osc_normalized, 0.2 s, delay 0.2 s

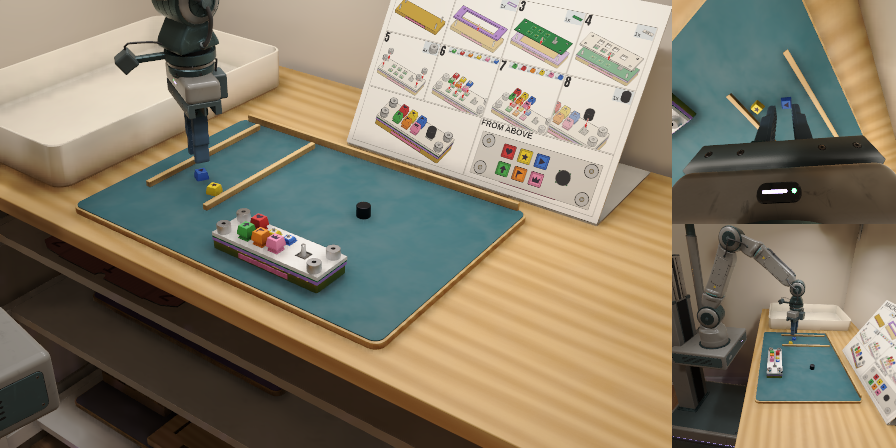R 494 14 839, -1 0 -100, 33 94 -1, 21. Camera -167 -991 1428, 58 63 -52, 73 -68 0

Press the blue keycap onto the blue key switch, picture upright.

[-0.004, 0.006, -0.017, 0.000, 0.000, 0.000, 0.62]
